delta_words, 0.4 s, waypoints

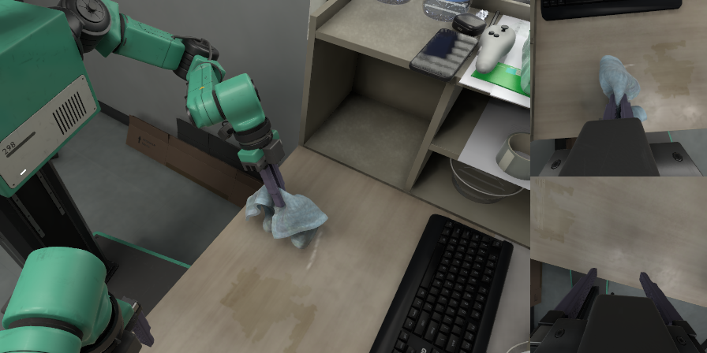R -176 556 155, 0 100 0, -37 0 -93, 80. L 34 634 503, 34 90 -26, -55 -3 -84, 6. Camera 739, 0 75 66, 100 0 0

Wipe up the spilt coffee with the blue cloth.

R tipaway 0 L right 0 tipaway 0 close 1
